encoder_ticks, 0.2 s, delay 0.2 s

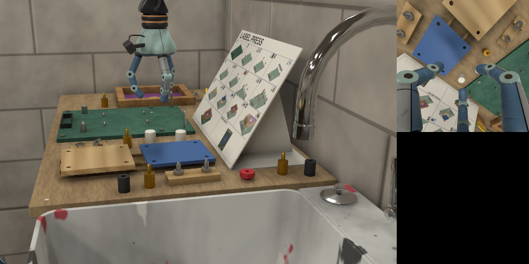R joints -12 17 104 -3 51 -104, 445 93 148, 0 -1 -100, -46 89 -1, 64, tips 0 -47 147, 31 18 147, -31 18 147. Torso joints 268. Base. Camera 543 -974 391, 0 95 -30, 100 0 1
1912,2236,3236,2017,2633,868,64,0,-47,147,31,18,147,-31,18,147,268,0,0,2048

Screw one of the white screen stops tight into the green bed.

1866,2358,3154,2005,2590,812,40,0,-30,146,20,11,145,-20,11,145,268,0,0,2048
